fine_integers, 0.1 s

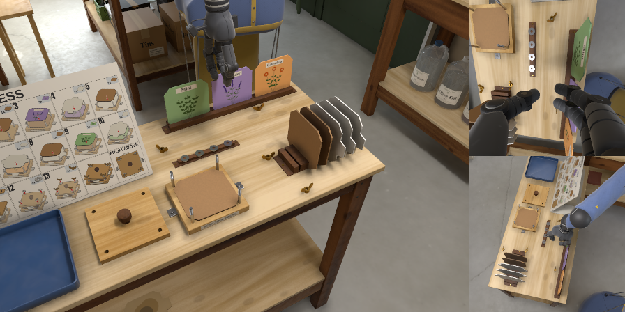R 678 -154 1044, 12 3 -99, -96 -25 -12, 26, tips 0 -25 177, 15 23 178, -15 23 178. Base. Camera 1571 -300 1626, -70 14 -70, 20 98 0
67779,-15438,104415,-24074,18563,-1139,2568,0,-2486,17695,1517,2330,17826,-1517,2335,17828,0,0,0

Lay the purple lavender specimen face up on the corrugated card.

62979,-12651,105065,-24466,18869,-590,2581,0,-2486,17700,1517,2341,17833,-1517,2350,17835,-3,-2,-1
